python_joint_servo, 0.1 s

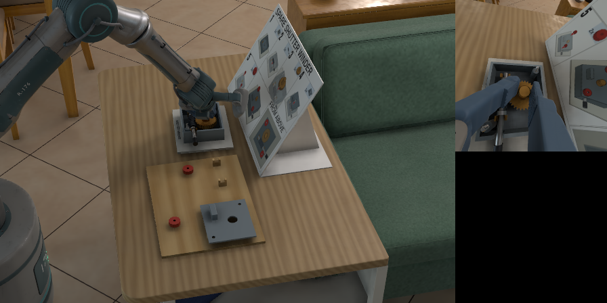R joints -26 49 96 82 30 59, 602 418 62, 19 64 -74, 96 -27 1, 23. Torso joints 244. Base. Camera 442 -1268 1239, 10 78 -61, 99 -13 -2
arm.servo_j([-0.457, 0.848, 1.667, 1.436, 0.523, 1.030])
arm.gripper.move(0.023)
torso.move(0.244)
base.move(0.000, 0.000, 0.000)

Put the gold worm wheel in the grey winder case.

arm.servo_j([-0.457, 0.848, 1.668, 1.436, 0.522, 1.030])
arm.gripper.move(0.031)
